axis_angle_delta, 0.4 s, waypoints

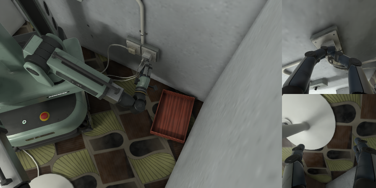R 627 32 193, 0 0 -100, 0 100 0, 126, tips 0 -75 146, 12 74 147, -12 74 147. L 90 607 297, -88 47 0, -21 -39 -90, 0, tips 0 10 143, 12 8 141, -12 -13 147. Camera 679 419 1277, -40 10 -91, 29 96 -2

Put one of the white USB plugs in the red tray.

right position: 0.0 0.0 0.1
left position: 1.0 -0.8 0.0; rotation: 0.56 0.24 -0.80 0.1; thumb: 0.0 -3.5 -2.5; index: 0.0 1.8 -1.3; middle: 0.0 3.4 -2.0
